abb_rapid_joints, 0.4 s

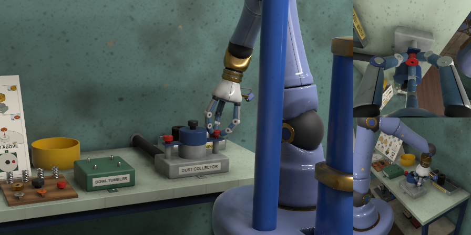R joints -22 13 -31 116 26 58 173, 439 29 115, 0 27 -96, -96 28 7, 22, tips 0 -18 146, 16 9 145, -18 10 147. Torso joints 441. Base. Camera -1069 747 521, 91 -36 -22, -36 -93 1
MoveAbsJ [-22.3,12.7,-31.3,116.2,26.1,57.9,173.5], vmax, fine, tool0;
g_MoveTo 21.6;
Set_thumb [0.0,-17.7,145.7];
Set_index [15.6,8.8,145.1];
Set_middle [-18.2,10.1,146.9];
Set_torso [440.7];
Set_base [0.0,0.0,0.0];

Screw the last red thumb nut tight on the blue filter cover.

MoveAbsJ [-22.2,12.9,-31.1,116.3,26.4,57.9,173.0], vmax, fine, tool0;
g_MoveTo 29.3;
Set_thumb [0.0,-22.1,146.0];
Set_index [19.2,10.7,145.7];
Set_middle [-22.0,12.4,147.1];
Set_base [0.2,0.0,0.0];
